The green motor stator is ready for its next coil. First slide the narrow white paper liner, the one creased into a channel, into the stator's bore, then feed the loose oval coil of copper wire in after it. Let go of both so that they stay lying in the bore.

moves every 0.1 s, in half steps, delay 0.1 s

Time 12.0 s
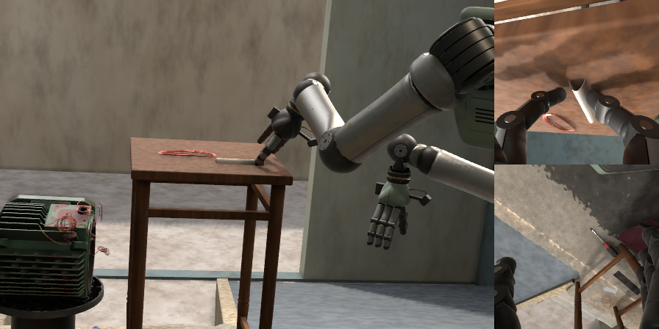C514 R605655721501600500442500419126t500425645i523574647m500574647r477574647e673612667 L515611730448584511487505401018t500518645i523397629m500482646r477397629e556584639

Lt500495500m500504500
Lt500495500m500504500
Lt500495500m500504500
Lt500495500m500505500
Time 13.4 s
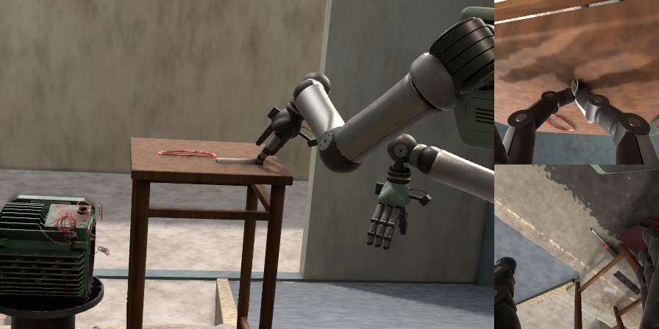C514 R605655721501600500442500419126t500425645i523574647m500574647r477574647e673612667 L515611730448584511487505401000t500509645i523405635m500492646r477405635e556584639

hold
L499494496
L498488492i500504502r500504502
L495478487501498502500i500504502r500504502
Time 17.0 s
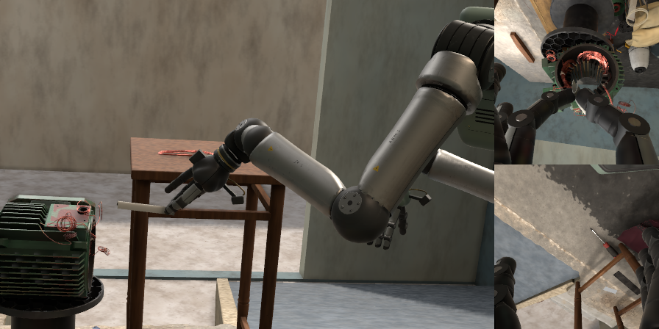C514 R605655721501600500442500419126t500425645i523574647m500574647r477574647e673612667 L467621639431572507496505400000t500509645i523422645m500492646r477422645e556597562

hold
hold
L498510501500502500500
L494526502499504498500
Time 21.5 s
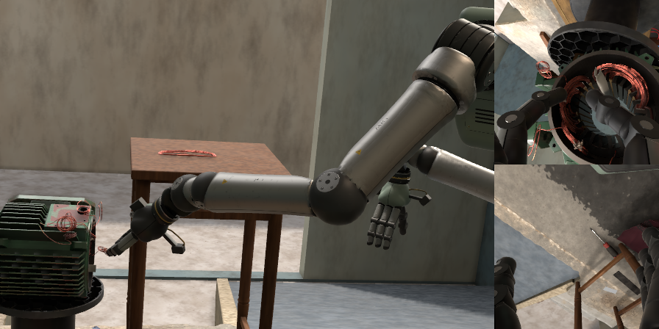C514 R605655721501600500442500419126t500425645i523574647m500574647r477574647e673612667 L439646640434566536472522407019t500519645i523397629m500482647r477397629e546590564

hold
L504514509
L506532517501502502500
L502540516
L495538514500502500500
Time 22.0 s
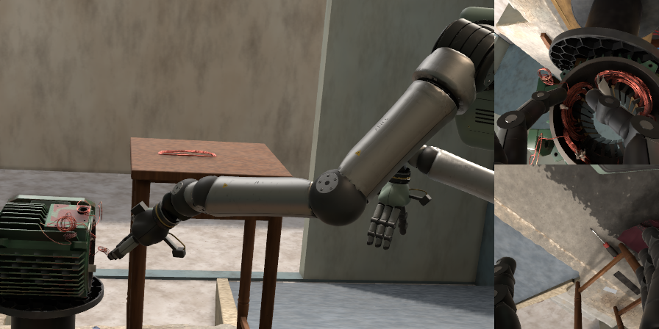C514 R605655721501600500442500419126t500425645i523574647m500574647r477574647e673612667 L439650642434566536472523407019t500519645i523397629m500482647r477397629e546591566

L487530505
L481518499
L481508497
L482502494
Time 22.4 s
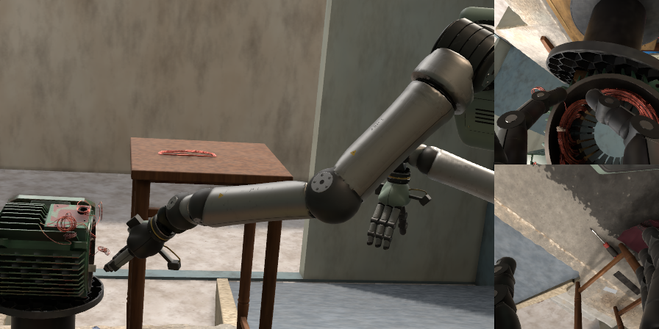C514 R605655721501600500442500419126t500425645i523574647m500574647r477574647e673612667 L437657644434566537471523407019t500519645i523397629m500482647r477397629e544591572

L482498494
L482496494
L480496495
L482498494
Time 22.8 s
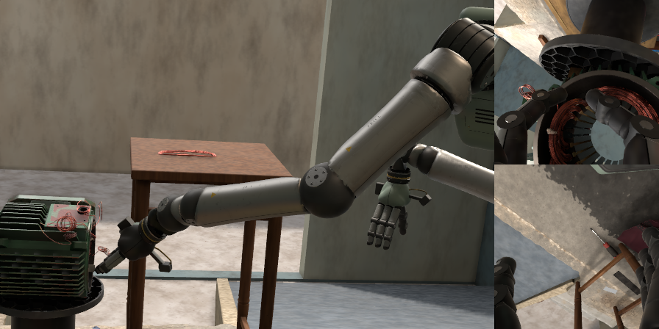C514 R605655721501600500442500419126t500425645i523574647m500574647r477574647e673612667 L432658642434566537471523407019t500519645i523397629m500482647r477397629e542590575

L483498496
L484498496
L486496495
L491496496
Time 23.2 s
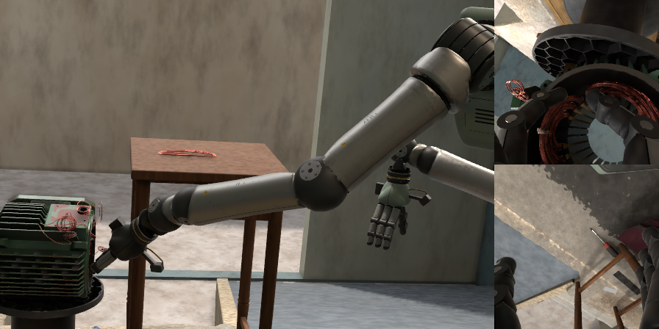C514 R605655721501600500442500419126t500425645i523574647m500574647r477574647e673612667 L428658641434566537471523407019t500519645i523397629m500482647r477397629e539588578

L502494499
L515492500
L529486501
L540478502498498501500
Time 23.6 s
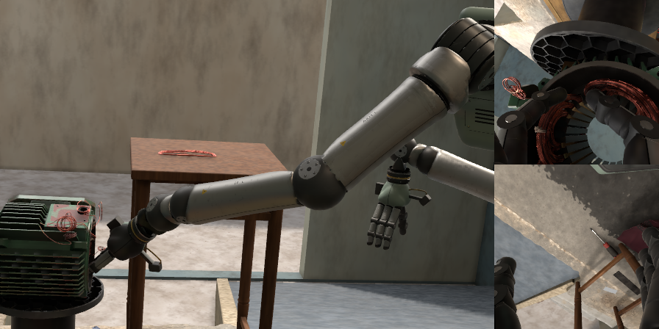C514 R605655721501600500442500419126t500425645i523574647m500574647r477574647e673612667 L428658641434566537471523407019t500519645i523397629m500482647r477397629e539588577

L546468503496494501500
L549456500494490502500
L551444499492488502500
L553436497488486503500
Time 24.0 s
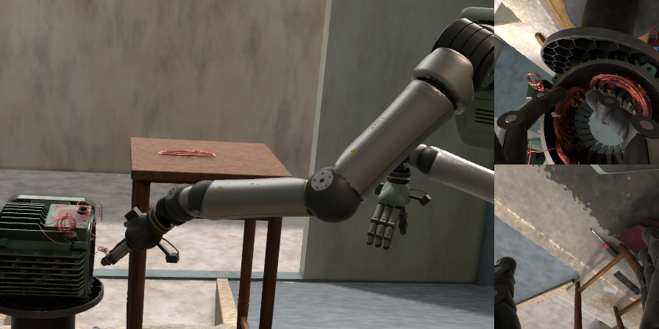C514 R605655721501600500442500419126t500425645i523574647m500574647r477574647e673612667 L436652641433566533474521406019t500519645i523397629m500482647r477397629e545591568

L553436497488484503500
L551436497488484503500
L549440498490484501500
L547442496490486501500
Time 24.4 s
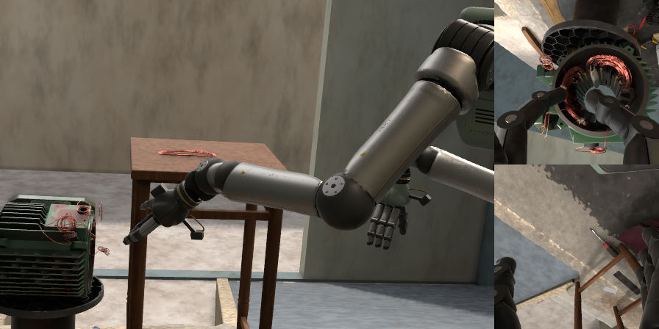C514 R605655721501600500442500419126t500425645i523574647m500574647r477574647e673612667 L448638640428567519485512402019t500519645i523397629m500482647r477397629e549591560

L534456497492490502500
L522470498494492502500
L512486499
L504494501
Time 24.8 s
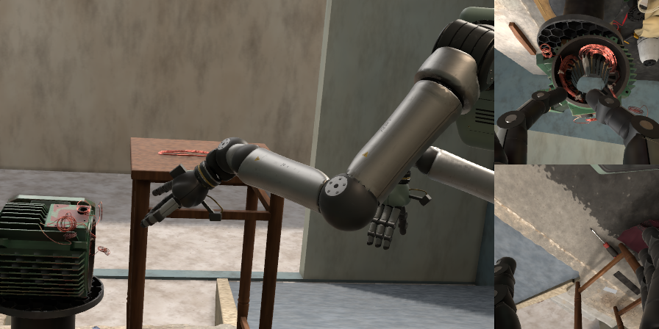C514 R605655721501600500442500419126t500425645i523574647m500574647r477574647e673612667 L456629639426567510492506400019t500519645i523397629m500482647r477397629e549590558

hold
hold
Lt500503501m500497501
Lt500517505m500484504
Lt500534506m500464505
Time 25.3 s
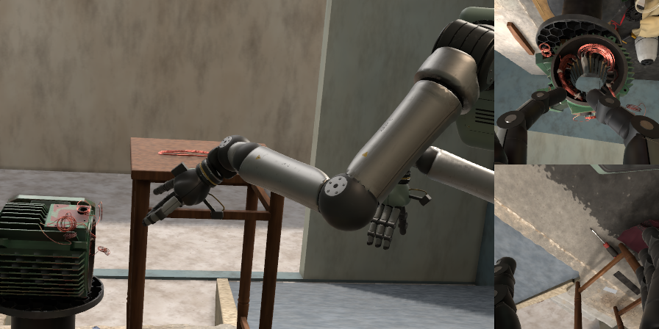C514 R605655721501600500442500419126t500425645i523574647m500574647r477574647e673612667 L457628639426567508494505400021t500520645i523397629m500481647r477397629e549590559

Lt500548501m500452500
Lt500545496m500458496
hold
Lt500516495
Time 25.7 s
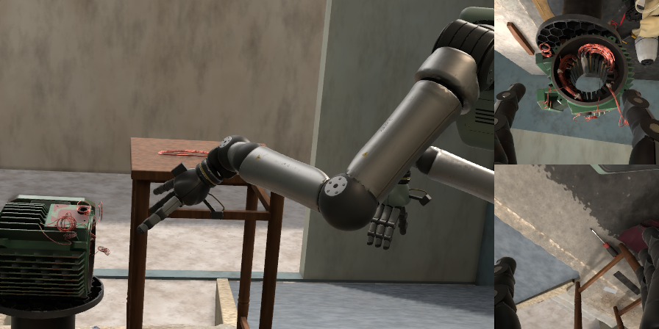C514 R605655721501600500442500419126t500425645i523574647m500574647r477574647e673612667 L457628639426567508494505400115t500566649i523397629m500432649r477397629e549590559

hold
hold
L502486506t500498499m500503499
L503470512t500494500m500507500
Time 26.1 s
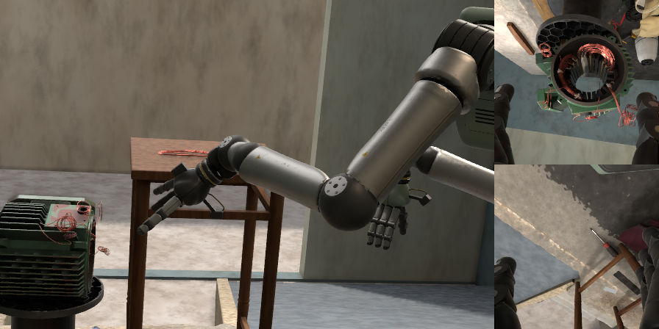C514 R605655721501600500442500419126t500425645i523574647m500574647r477574647e673612667 L457628639427567508494505400126t500575645i523397629m500426647r477397629e549590559

L507450519499500498500t500490500m500510500
L509434527501502496500t500489500m500510500
L512418538500502494500t500490499m500510499
L514412546500502494500t500492499m500510499
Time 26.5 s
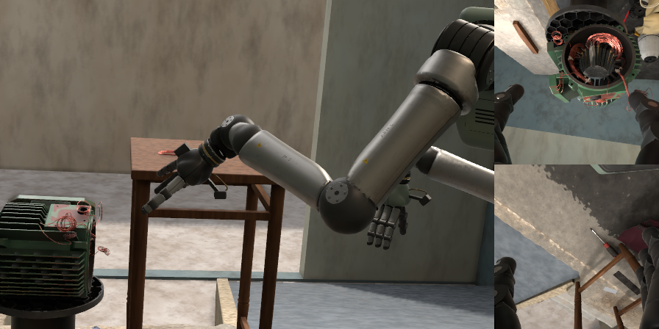C514 R605655721501600500442500419126t500425645i523574647m500574647r477574647e673612667 L458616643428569509493506400108t500564646i523397629m500438647r477397629e550594565

L517420560500502494500t500494499m500511499
L522436569500502492500t500494500m500511500
L525452580500504492500t500494500m500511499
L528468592500504492500t500492500m500511494
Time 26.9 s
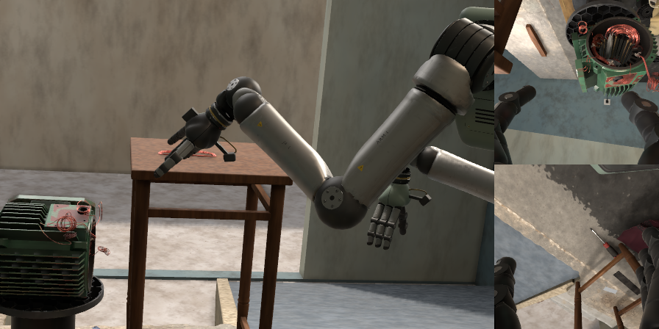C514 R605655721501600500442500419126t500425645i523574647m500574647r477574647e673612667 L462600657432573511491507401088t500557645i523397629m500451646r477397629e550599586

L529476598501504489500t500491500m500512490
L530478602501504489500t500491499m500511486
L532478601501504489500t500491496m500510489
L532478599501504489500t500491494m500510494
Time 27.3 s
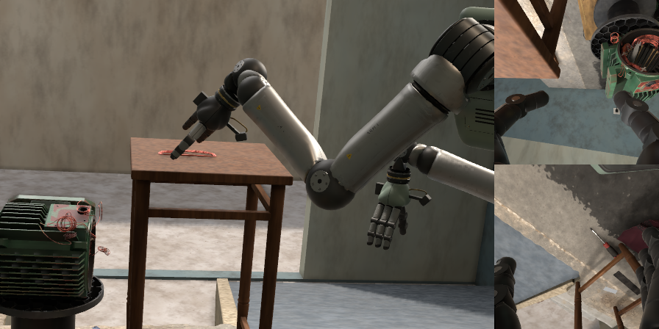C514 R605655721501600500442500419126t500425645i523574647m500574647r477574647e673612667 L468596679439578513488508401064t500548645i523397629m500466634r477397629e547595605

L530480600501504489500t500491491m500510498
L530480600501504489500t500491488m500511500
L531480597501504489500t500490489m500505500
L532480599501506489500t500491493m500505500
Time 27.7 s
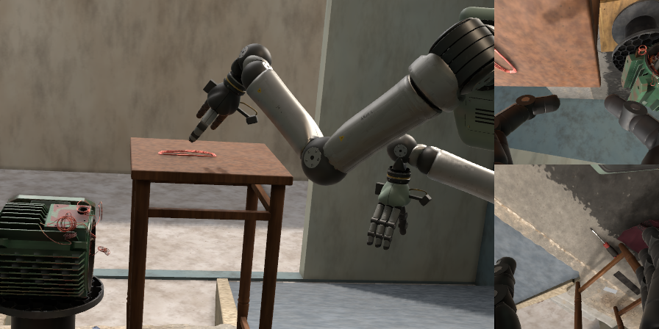C514 R605655721501600500442500419126t500425645i523574647m500574647r477574647e673612667 L475592701446583516486510401040t500536634i523397629m500478631r477397629e545587622

L529480598501506489500t500492497m500503500
L530480600501504489500t500494499
L530478600504504491500t500494500
L531478597504506491500t500493500
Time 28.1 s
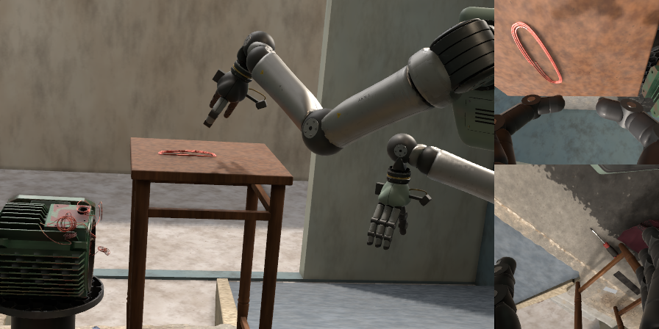C514 R605655721501600500442500419126t500425645i523574647m500574647r477574647e673612667 L482588723454587517484511402028t500527629i523397629m500481631r477397629e546575638

L526482586502504491500t500495500
L523484573502504491500t500496500
L517488549t500501500m500502499
L510492530501502498500t500499499i500501501m500505498r500502501
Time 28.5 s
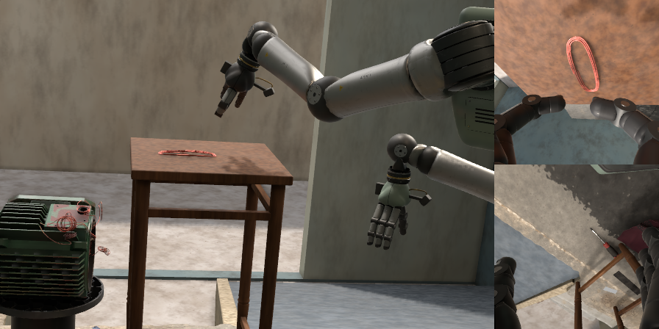C514 R605655721501600500442500419126t500425645i523574647m500574647r477574647e673612667 L487585742460590520482513403022t500522629i523397629m500482631r477397629e548559652

L504494514t500498500i500500499m500501500r500501500
Lt500498499i500501500m500502499
L501498498502500499500t500498500i500499499m500498501r500498499
Li500496497r500499500
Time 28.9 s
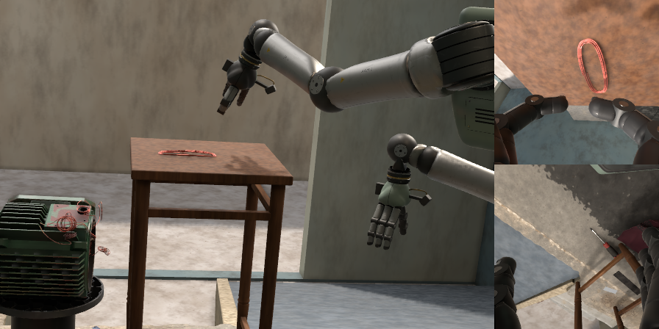C514 R605655721501600500442500419126t500425645i523574647m500574647r477574647e673612667 L488584745461590520481514403018t500521629i523401632m500484630r477399630e549554655

Li500496496m500498501r500499500
R500508500e499510502 L499508496i500498498e500508500
R500524500e499526502 L499524496e500524500
R499540498e499538502 L501540498e501536502
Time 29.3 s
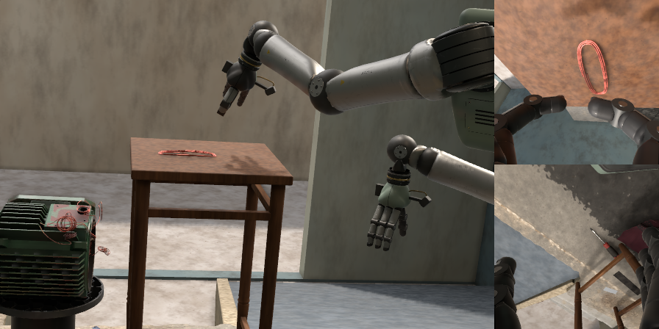C514 R605657721501600500442500419126t500425645i523574647m500574647r477574647e673613667 L488586744461590520481514403019t500520629i523397629m500483631r477397629e549556655

R501548498e501542504 L502548499e500542500
R502548499e503542503 L501546498e500542500
R502542499e499540502 L501540498e500538500
R500538500e498540501 L501536498e501536502
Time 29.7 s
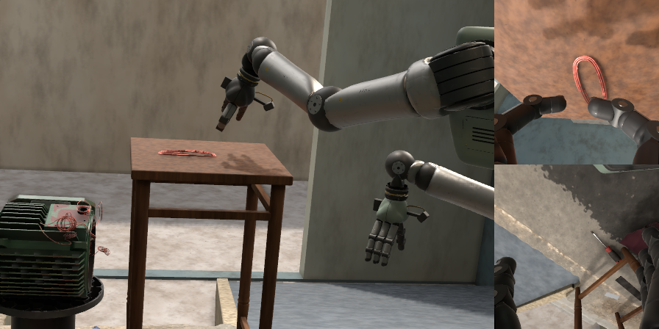C514 R605667721501600500442500419126t500425645i523574647m500574647r477574647e674622668 L488596744461590520481514403019t500520629i523397629m500483631r477398630e549565654

R499528498e496540499 L501530498e499532502
R499514498e493530498 L502516499e499520504
L499500498e499504502
Le501498502
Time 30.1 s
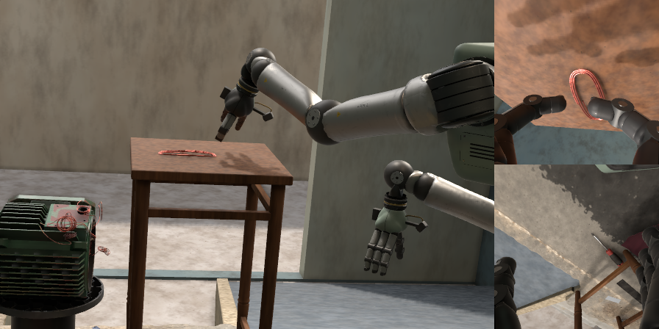C514 R605672721501600500442500419126t500425645i523574647m500574647r477574647e673630667 L488602745461590520481514403019t500520629i523397629m500483631r477398630e549572655

R502500499
hold
L502500499t500499500
L497508503
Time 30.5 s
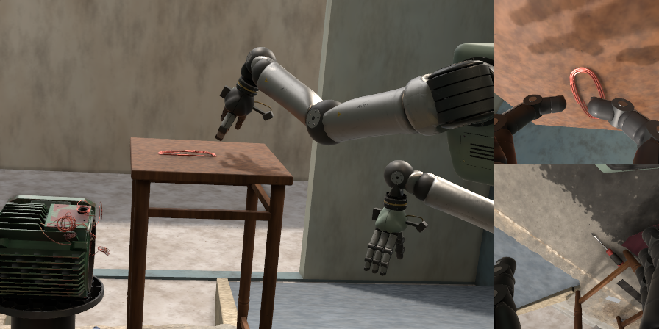C514 R605672721501600500442500419126t500425645i523574647m500574647r477574647e673630667 L488601745461590520481514403019t500520629i523397629m500483631r477398630e549572655

L489518507501502502500
L483530513501504502500
L479538516501506504500
L481538513
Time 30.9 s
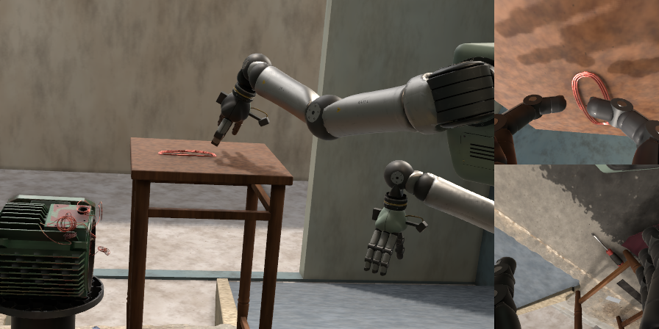C514 R605672721501600500442500419126t500425645i523574647m500574647r477574647e673630667 L485607747461590521479514403019t500519629i523397629m500483631r477398630e549570656

L484532508
L490522503
L496514499
L498506499
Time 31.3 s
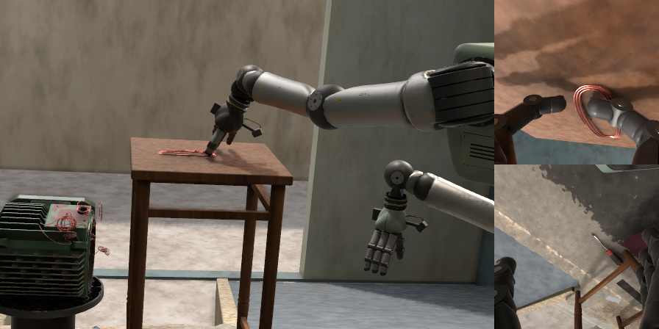C514 R605672721501600500442500419126t500425645i523574647m500574647r477574647e673630667 L482613749460589522478514403019t500519629i523397629m500483631r477398630e549564658

hold
hold
hold
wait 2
L503500495
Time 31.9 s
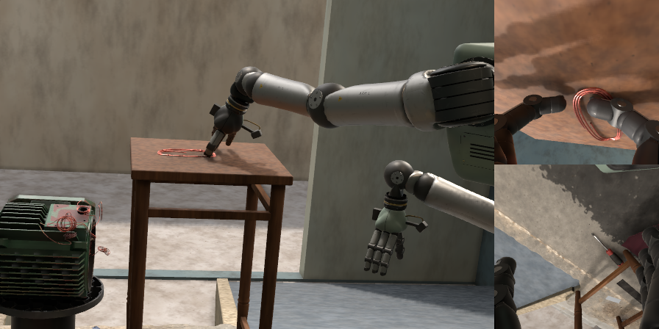C514 R605672721501600500442500419126t500425645i523574647m500574647r477574647e673630667 L482614749460589522478514403019t500519629i523397629m500483631r477398630e549564658

L502500493
Lt500500501
Lt500500501
hold
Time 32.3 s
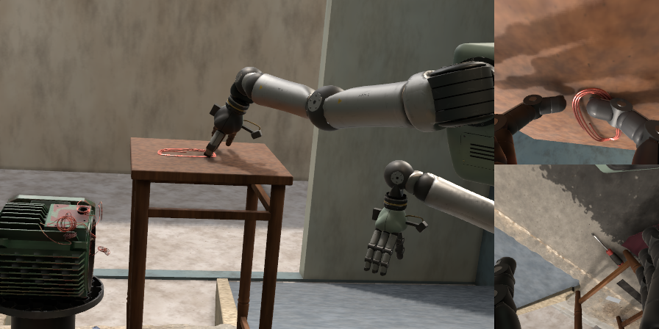C514 R605672721501600500442500419126t500425645i523574647m500574647r477574647e673630667 L482614749460589522478514403018t500518629i523397629m500483631r477398630e549565657

hold
L501502498
hold
L501498498
hold
Lt500501501
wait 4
L501500498
L499502498
hold
Lm500501500
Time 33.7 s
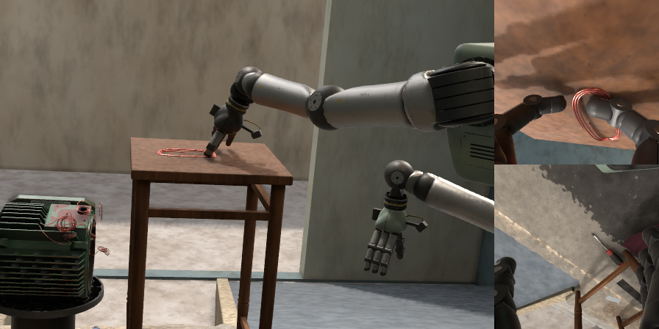C514 R605672721501600500442500419126t500425645i523574647m500574647r477574647e673630667 L482614749460589522478514403018t500518629i523397629m500483631r477398630e549565658

Lt500496500m500504500
L501502498m500505500
Lt500496500m500505500
Lt500497500m500505500
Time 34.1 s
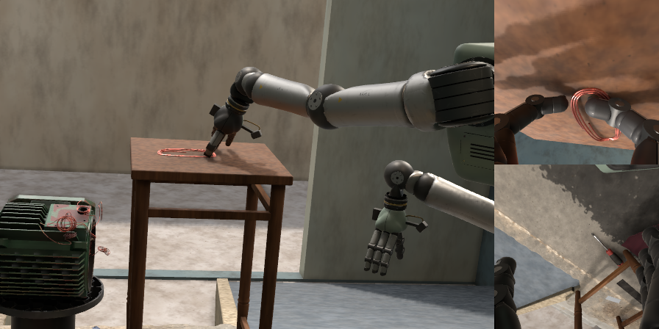C514 R605672721501600500442500419126t500425645i523574647m500574647r477574647e673630667 L482614749460589522478514403013t500516629i523397629m500485631r477398630e549564658

L502502499t500497501m500505500
Lt500497500m500506499
Lt500497500m500506499
L499504498t500496500m500506499
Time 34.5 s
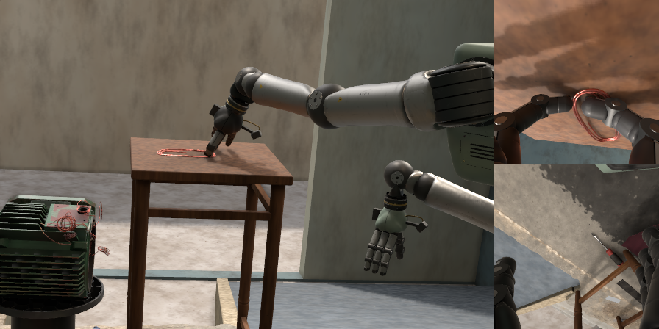C514 R605672721501600500442500419126t500425645i523574647m500574647r477574647e673630667 L482614749460589522478514403006t500514629i523397629m500490631r477398630e549564658

Lm500506499
Lt500496500m500506499
Lt500496500m500506499
Lm500501499
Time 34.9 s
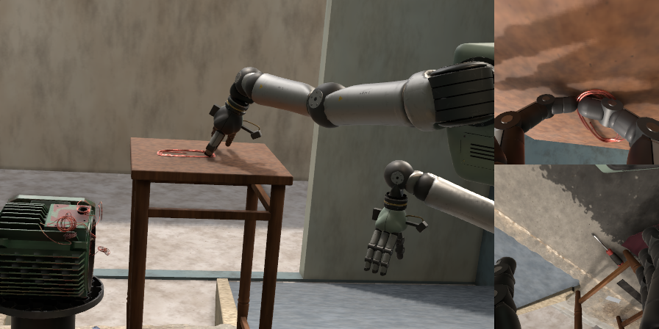C514 R605672721501600500442500419126t500425645i523574647m500574647r477574647e673630667 L481615749460589522478514403000t500510629i523397629m500494632r477398630e549563658

Lt500500499m500503498
Lt500497498i500503503m500507496r500501501
L501504498t500496497i500506505m500511494r500505504
L501504498t500495497i500506505m500511493r500508507
Li500506505
Li500506505m500510494r500506505
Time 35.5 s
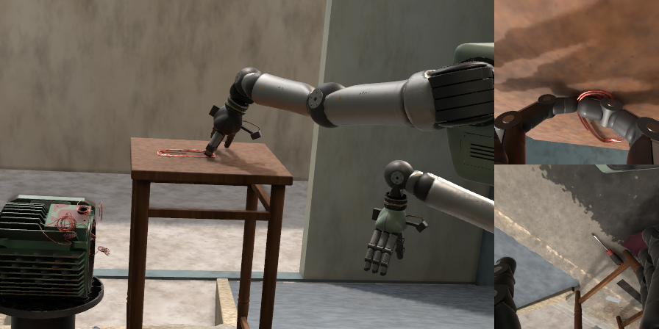C514 R605672721501600500442500419126t500425645i523574647m500574647r477574647e673630667 L481615749460589522478514403000t500510628i523402633m500495631r477402633e549563658

Li500506505r500507505
Li500507505
hold
Lr500503502
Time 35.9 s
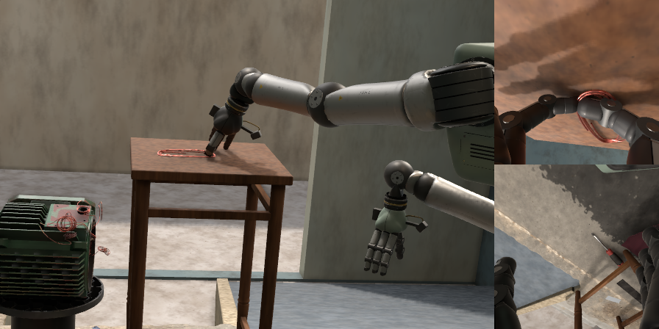C514 R605672721501600500442500419126t500425645i523574647m500574647r477574647e673630667 L481615749460589522478514404000t500510628i523407637m500495631r477410639e549563658

Lr500503502
L499500496
L501496496i500505503
L499482490499500502500
L499468482500500506500i500505503
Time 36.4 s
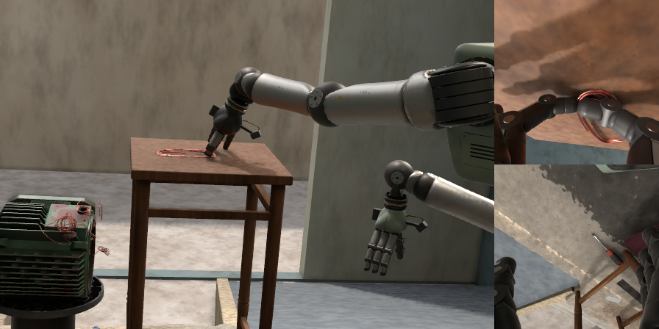C514 R605673721501600500442500419126t500425645i523574647m500574647r477574647e673630667 L481615750461589522478514404000t500510628i523408638m500495631r477413641e549563658

L501452471501500510500i500506503m500509495
L500444461502500514500i500506503
L499438457502500516500i500505503m500509494
L500438452500500516500i500505503
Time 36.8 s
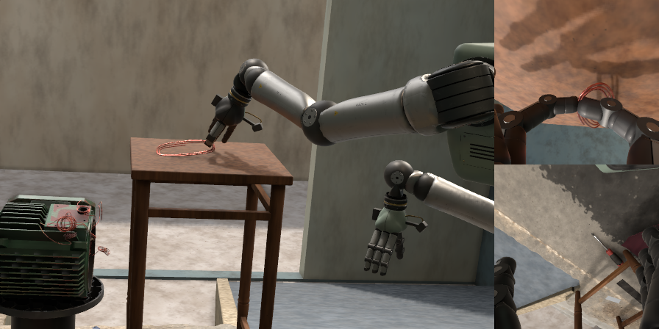C514 R605672721501600500442500419126t500425645i523574647m500574647r477574647e673630667 L481605744454586523477513404000t500510628i523416642m500496631r477413641e546574651

L499440455500500516500i500504502
L497442457500498516500i500502501
L497454466501498512500
L500468475500500508500i500501500
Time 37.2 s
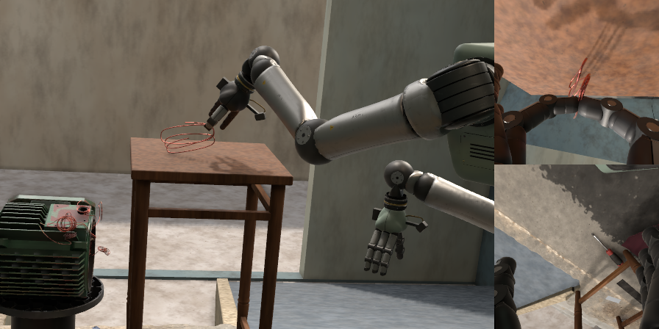C514 R605672721501600500442500419126t500425645i523574647m500574647r477574647e673630667 L480592734443579523476511404000t500510629i523420645m500496630r477413641e543582644

L500482485t500495497m500509495
Lt500496498m500506496
Lt500497499i500499499m500504498r500499499
Li500496498r500497498
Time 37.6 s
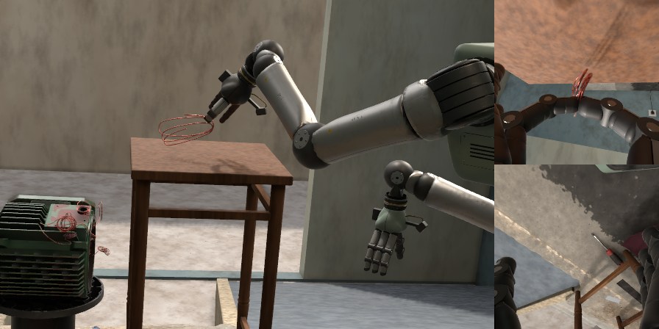C514 R605672721501600500442500419126t500425645i523574647m500574647r477574647e673630667 L480588730441577523475510404000t500510629i523421645m500496631r477413641e542583641

Li500495497
Li500495497m500505497r500499499
L500496500i500496498r500499499
hold
